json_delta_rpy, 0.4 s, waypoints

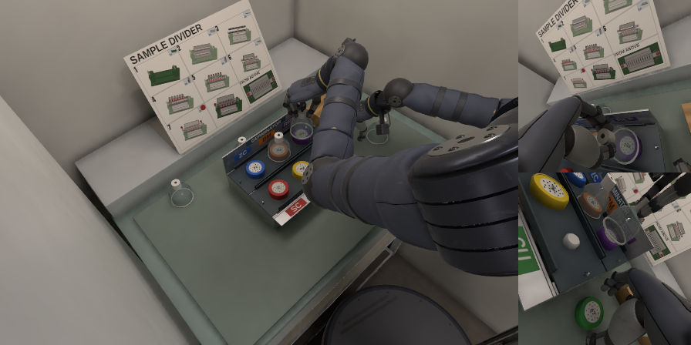R 547 -77 59, 10 -10 -99, 73 68 0, 68, tips 15 5 125, 24 88 126, 6 89 126, -10 40 66, -22 39 59. L 595 54 180, 0 1 -100, -74 -67 0, 16, tips 15 -31 124, 24 -61 126, 6 -63 125, -10 -43 56, -22 -42 51. Base. Camera 18 456 836, 55 -24 -80, -48 -88 -6

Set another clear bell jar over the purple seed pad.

{"right": {"position": {"x": -0.2, "y": 0.0, "z": 0.0}, "thumb": {"thumb_x": 0.1, "thumb_y": 0.1, "thumb_z": 0.0}, "index": {"index_x": 0.0, "index_y": 0.2, "index_z": 0.0}, "middle": {"middle_x": 0.0, "middle_y": 0.2, "middle_z": 0.0}, "ring": {"ring_x": 0.0, "ring_y": 0.0, "ring_z": 0.1}, "little": {"little_x": 0.2, "little_y": 0.0, "little_z": 0.0}}, "left": {"position": {"x": -0.8, "y": 0.8, "z": -3.2}, "rotation": {"roll": -0.2, "pitch": 0.0, "yaw": 0.0}, "grip": 0.02, "thumb": {"thumb_x": 1.1, "thumb_y": -13.4, "thumb_z": -4.0}, "index": {"index_x": -2.1, "index_y": 7.4, "index_z": -3.1}, "middle": {"middle_x": 0.2, "middle_y": 6.7, "middle_z": -2.9}, "ring": {"ring_x": -0.1, "ring_y": -0.2, "ring_z": -0.2}, "little": {"little_x": 0.3, "little_y": -0.1, "little_z": 0.1}}}
